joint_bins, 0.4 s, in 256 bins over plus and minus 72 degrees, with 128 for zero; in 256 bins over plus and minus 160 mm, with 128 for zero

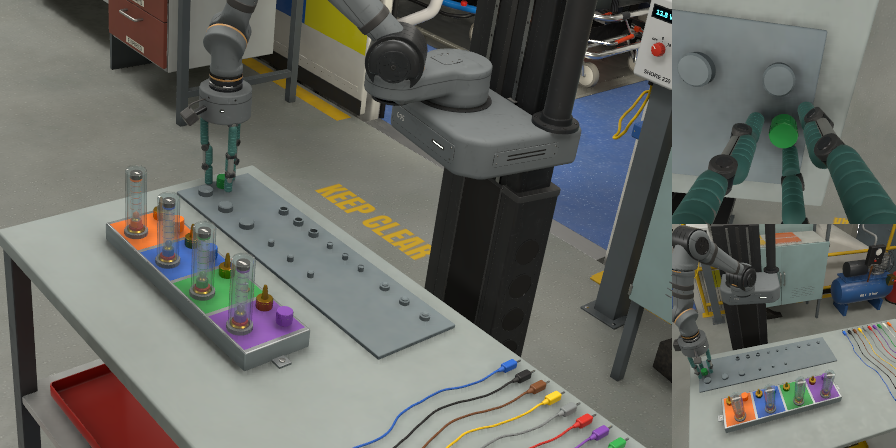R joints -7 44 39 122 -6 22 79, 463 -173 26, -1 0 -100, 86 -52 -1, 40. Torso joints 772. Base. Camera 1232 1496 990, -46 -74 -50, -87 48 9

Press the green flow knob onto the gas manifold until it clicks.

128 128 128 128 128 128 128 36 128 128 128 128
